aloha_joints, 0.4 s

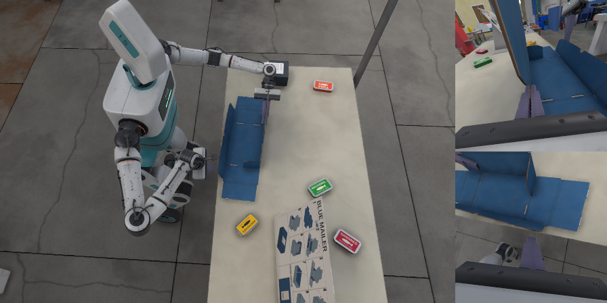R joints 78 71 -89 142 74 -66 66, 338 -175 862, 21 30 -93, 14 -95 -28, 0. L joints 48 33 -41 59 112 -79 -86, 555 127 843, 1 -89 -45, -100 0 -1, 2. Torso joints 322. Base. Camera 553 -804 2208, -10 47 -87, 99 15 -3
[0.831, 0.579, -0.715, 1.037, 1.961, -1.384, -1.502, 0.02, 1.364, 1.244, -1.547, 2.472, 1.284, -1.154, 1.151, 0.00, 0.322, 0.000, 0.000, 0.000]

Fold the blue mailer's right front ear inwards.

[0.831, 0.581, -0.714, 1.042, 1.961, -1.384, -1.496, 0.00, 1.397, 1.114, -1.620, 2.275, 1.252, -1.085, 1.105, 0.00, 0.317, 0.000, 0.000, 0.000]
